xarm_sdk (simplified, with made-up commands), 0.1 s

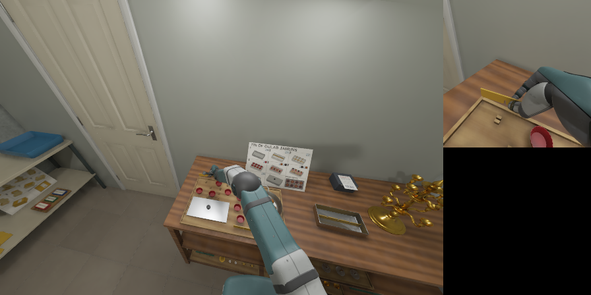R 696 427 69, 5 48 -88, 100 1 7, 0, tips 15 40 123, 16 55 124, 7 44 66. Base. Camera 24 191 890, 76 16 -63, 21 -98 0
arm.set_servo_cartesian([696.1, 427.3, 68.7, 175.6, -28.5, 93.0])
arm.set_gripper_position(0)
arm.move_thumb(15.4, 39.9, 122.9)
arm.move_index(16.4, 54.8, 124.3)
arm.move_middle(6.8, 44.2, 65.8)
base.move(0.0, 0.0, 0.0)

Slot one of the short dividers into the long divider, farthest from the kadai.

arm.set_servo_cartesian([695.7, 425.4, 72.2, 175.5, -28.3, 92.8])
arm.move_thumb(15.6, 41.1, 122.9)
arm.move_index(16.2, 52.7, 123.6)
arm.move_middle(6.7, 44.2, 66.3)
